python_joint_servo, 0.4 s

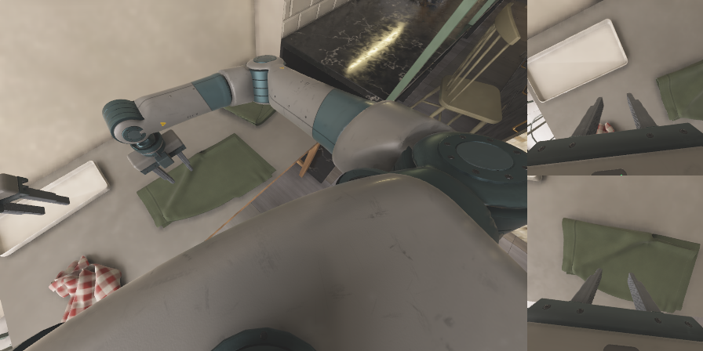R joints 73 3 -86 103 -108 97 -96, 475 106 141, 3 0 -100, 24 -97 1, 61. L joints 63 75 -69 113 77 -82 37, 529 473 168, 13 0 -99, -1 -100 0, 56. Torso joints 694. Base. Head -28 65. Camera 109 -25 687, 37 -20 -91, -46 -89 0
right.servo_j([1.265, 0.059, -1.502, 1.800, -1.888, 1.693, -1.675])
right.gripper.move(0.061)
left.servo_j([1.092, 1.305, -1.199, 1.966, 1.336, -1.426, 0.643])
left.gripper.move(0.056)
torso.move(0.694)
base.move(0.000, 0.000, 0.000)
head.move(-0.481, 1.131)

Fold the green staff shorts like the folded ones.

right.servo_j([1.221, -0.132, -1.539, 1.545, -1.928, 1.635, -1.737])
left.servo_j([1.093, 1.305, -1.199, 1.967, 1.336, -1.427, 0.644])
